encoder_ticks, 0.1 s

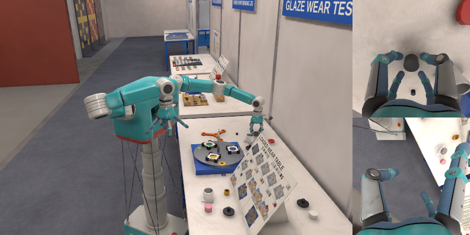R joints 107 91 -80 121 -61 96 -82, 343 -329 333, 0 0 -100, 70 -71 0, 65, tips 0 -39 120, 95 0 110, 0 39 120, -95 0 110. L joints 63 55 -68 52 -93 77 -21, 561 464 29, -1 1 -100, 87 -49 -1, 49, tips 0 32 123, 31 0 123, 0 -31 123, -31 0 123. Torso joints 490. Base. Camera 978 -1339 897, -46 80 -38, 87 49 -4
3266,3085,1139,3425,1353,3138,1120,65,0,-39,120,95,0,110,0,39,120,-95,0,110,2763,2672,1278,2636,990,2928,1812,49,0,32,123,31,0,123,0,-31,123,-31,0,123,490,0,0,2048

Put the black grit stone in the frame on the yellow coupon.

3266,3085,1139,3425,1353,3138,1120,65,0,-39,120,96,0,108,0,40,120,-97,0,107,2759,2666,1277,2627,989,2921,1808,41,0,27,123,27,0,123,0,-27,123,-27,0,123,490,0,0,2048
